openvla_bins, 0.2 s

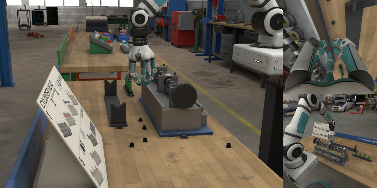R 6 -53 1368, 7 96 28, -51 -20 83, 23, tips 0 -19 146, 19 -6 147, 11 15 146, -11 16 146, -18 -6 147. Base. Camera 466, 1 -96 -26

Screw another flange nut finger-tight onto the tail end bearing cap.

124 158 114 124 72 109 36 128 128 128 128 128 128 128 128 128 128 128 128 128 128 128 128 128 128
